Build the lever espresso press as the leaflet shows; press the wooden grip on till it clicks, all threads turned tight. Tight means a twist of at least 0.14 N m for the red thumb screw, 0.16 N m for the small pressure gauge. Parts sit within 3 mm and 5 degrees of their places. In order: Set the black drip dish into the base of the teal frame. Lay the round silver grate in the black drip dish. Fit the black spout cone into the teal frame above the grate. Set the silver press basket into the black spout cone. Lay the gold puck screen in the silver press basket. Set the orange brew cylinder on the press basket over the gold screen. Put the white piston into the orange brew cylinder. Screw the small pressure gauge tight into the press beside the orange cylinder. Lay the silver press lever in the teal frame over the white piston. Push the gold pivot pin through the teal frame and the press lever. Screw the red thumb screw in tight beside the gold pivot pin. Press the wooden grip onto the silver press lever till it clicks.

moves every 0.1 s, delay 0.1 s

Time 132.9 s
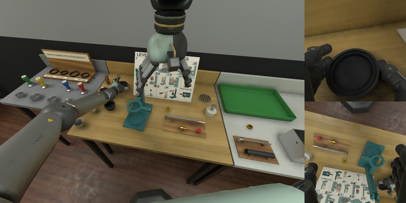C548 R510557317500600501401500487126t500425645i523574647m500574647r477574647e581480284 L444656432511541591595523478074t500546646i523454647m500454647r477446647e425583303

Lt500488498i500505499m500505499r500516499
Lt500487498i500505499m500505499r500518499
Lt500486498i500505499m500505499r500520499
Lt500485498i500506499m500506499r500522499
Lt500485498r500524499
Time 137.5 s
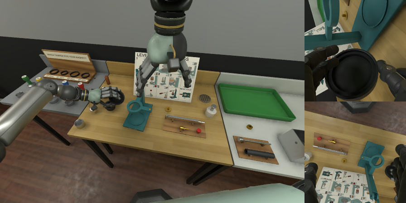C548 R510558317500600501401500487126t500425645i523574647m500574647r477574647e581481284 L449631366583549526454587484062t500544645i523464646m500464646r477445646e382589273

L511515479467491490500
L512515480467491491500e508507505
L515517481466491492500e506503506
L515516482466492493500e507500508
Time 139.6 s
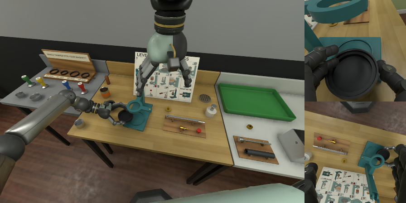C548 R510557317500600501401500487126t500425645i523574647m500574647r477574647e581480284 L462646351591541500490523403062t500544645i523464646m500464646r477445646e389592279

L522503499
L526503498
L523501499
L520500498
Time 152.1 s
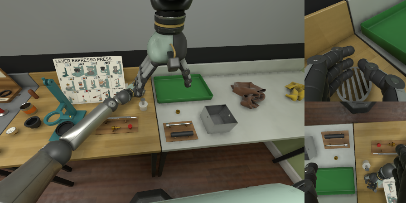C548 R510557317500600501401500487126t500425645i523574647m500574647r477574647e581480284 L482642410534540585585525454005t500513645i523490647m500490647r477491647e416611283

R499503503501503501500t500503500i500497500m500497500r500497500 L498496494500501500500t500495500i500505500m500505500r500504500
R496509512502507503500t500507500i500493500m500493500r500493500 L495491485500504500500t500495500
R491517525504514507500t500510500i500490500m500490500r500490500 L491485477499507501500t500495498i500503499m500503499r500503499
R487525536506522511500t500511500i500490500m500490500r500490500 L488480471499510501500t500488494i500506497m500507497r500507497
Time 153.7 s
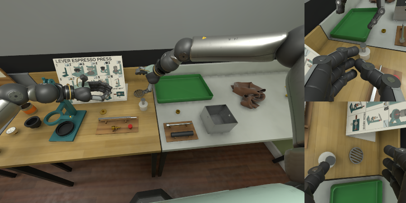C548 R488607382445573540486444582093t500444645i523556647m500556647r477556647e592531318 L446603355577542548541525412000t500507644i523497646m500493647r477498646e368585251

R486543544494519525500e488559511 L477494468501511498500
R486545543492518527500e483562508 L484498476500508499500
R488544539492516527500e481568503 L491499486500505499500
R490542532493514525500e481570496 L497499494
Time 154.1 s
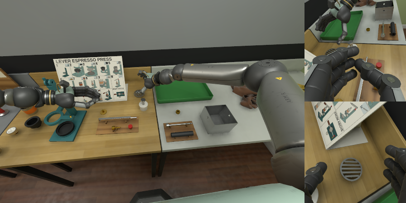C548 R481626402434556549527457586098t500441645i523557647m500557647r477557647e587555322 L437602343583541537529525408000t500507644i523497646m500493647r477498646e362578241

R494537522493511521500e483564491
R498527511495508516500e487547490
R500516504497505511500
R501506500
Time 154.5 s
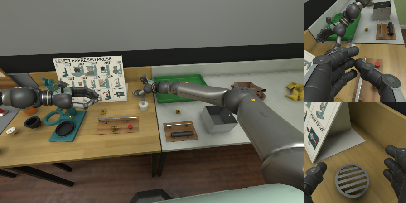C548 R478640410427542554549477584098t500441645i523557647m500557647r477557647e581580319 L436601342584540536528525407000t500507644i523497646m500493647r477498646e362577239

hold
hold
hold
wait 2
R501497498
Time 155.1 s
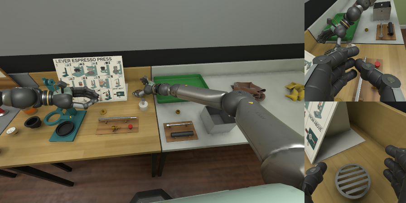C548 R478641410427541555550478584098t500441645i523557647m500557647r477557647e580583319 L436601342584540536528525407000t500507644i523497646m500493647r477498646e362577240

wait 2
Lt500497499m500504498
hold
R500500499
R499508501 Lt500498499
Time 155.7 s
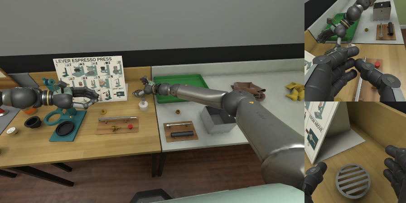C548 R478641410427541555550478584098t500441645i523557647m500557647r477557647e581582319 L436601342584540536528525407000t500507645i523497646m500493647r477498646e362577240

R498517503t500504500i500498500m500498500r500498500
R499523503t500506500i500495500m500495500r500495500
R500524501t500505500i500495500m500495500r500495500
R502519499t500502500i500499500m500499500r500499500 Lm500503499
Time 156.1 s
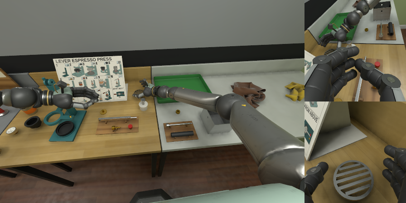C548 R477649412427541555550478584092t500445645i523555646m500555646r477555646e576586318 L436601342584540536528525407000t500507645i523497646m500493647r477498646e362577240

R502511499501500500500t500505501i500498501m500498501r500498501
R502505499t500499500i500497500m500497500r500497500
R501503498t500502500i500495500m500495500r500495500
R500502499t500502500
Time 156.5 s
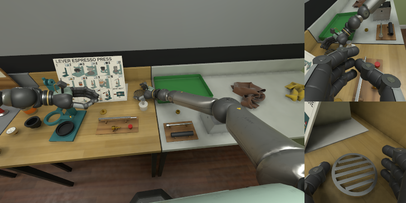C548 R477654412427541555550477584087t500447645i523552647m500552647r477552647e573590317 L436601342584540536528525407000t500507644i523497646m500493647r477498646e362577240

R501505499t500503500i500499500m500499500r500499500
R501506499t500509500i500496500m500496500r500496500
R502508499t500514500i500493500m500493500r500493500
Rt500511500i500494500m500494500r500494500 L501500500
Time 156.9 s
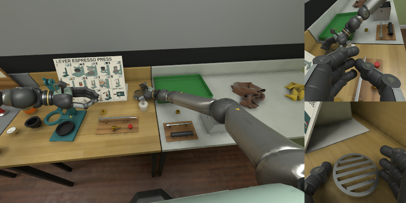C548 R477654412426540554550478584079t500451645i523548647m500548647r477548647e572591317 L436601342584540536528525407000t500507644i523497646m500493647r477498646e362577240

Rt500511500i500496500m500496500r500495500
Ri500498500m500498500r500494500
Rt500513499i500495500m500495500r500490500
Rt500514499i500494500m500494500r500488500
Ri500494500m500494500r500487500
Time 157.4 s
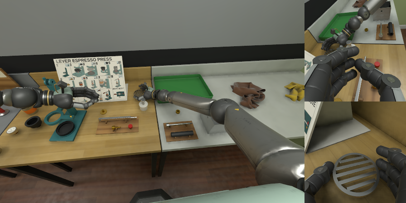C548 R477654412426540554550479584069t500455645i523542647m500542647r477547647e571591317 L436601343584540536528525407000t500507644i523497646m500493647r477498646e362577241

Rt500514499i500495500m500495500r500486500
Ri500496499m500496499r500484499
Rt500514498i500497499m500497499
R504502500i500497500m500497500r500483499
R504493500
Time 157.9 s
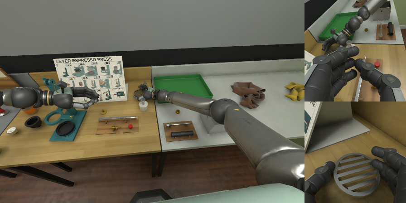C548 R477654412426540554550478584060t500457645i523535646m500535646r477548647e571591317 L436601343584540536528525407000t500507644i523497646m500493647r477498646e362577241

R503483500501501499500 Lm500504499
R502472499501502499500
R502463495500503499500
R502455491500505499500
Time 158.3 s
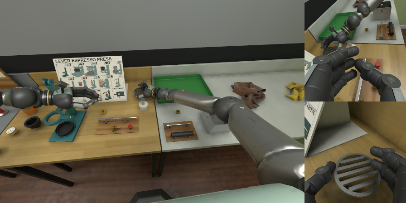C548 R477649411428541556551477583057t500458645i523533646m500533646r477549647e576588317 L436601342584540536528525407000t500507644i523497646m500493648r477498646e362577239

R501448487500506499500
R499442483499508498500e520485500
R496438479499510498500e514491499
R492437474499512498500e503503498
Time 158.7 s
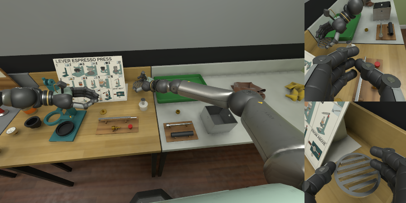C548 R478627407434543562558477578057t500458644i523533646m500533646r477549647e587581318 L436601342584540536528525407000t500507645i523497646m500493648r477498646e362577240

R489441471499515498500e489515498
R486444468500518499500e472525499
R489448467501518500500e461533496
R495448465501517501500e452541491
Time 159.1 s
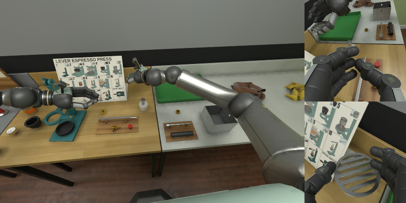C548 R474602395450544574573476564057t500458644i523533646m500533646r477549647e584585317 L436601342584540536528525407000t500507645i523497646m500493648r477498646e362577240

R504449466501515502500e443548481
R513449467501513503500e437550472
R520451469501511502500e436539471
R521456472501508501500
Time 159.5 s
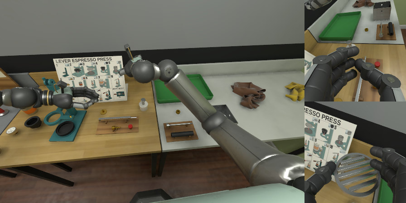C548 R475580381466541584586477546057t500458644i523533646m500533646r477549647e561605308 L436601342584540536528525407000t500507645i523497646m500493648r477498646e362577240

R517465478500506501500
R513475485
R508486491500502500500
R504494495
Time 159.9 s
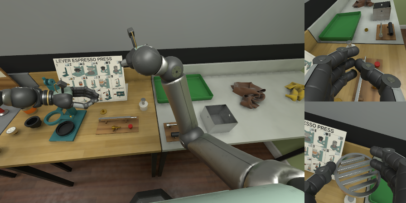C548 R483564372473541587590478538057t500458644i523533646m500533646r477549647e541612300 L437601342584540536528525407000t500507645i523497646m500493648r477498646e362577240

R501498498
hold
hold
hold
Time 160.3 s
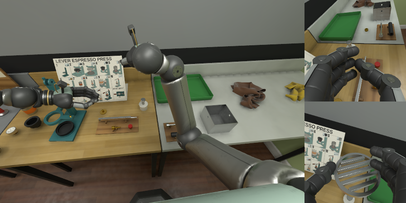C548 R484563371474541588590477537057t500458644i523533646m500533646r477549647e539611300 L437601342584540536528525407000t500507645i523497646m500493648r477498646e362577240

hold
B500504500
B500511500
B500519499
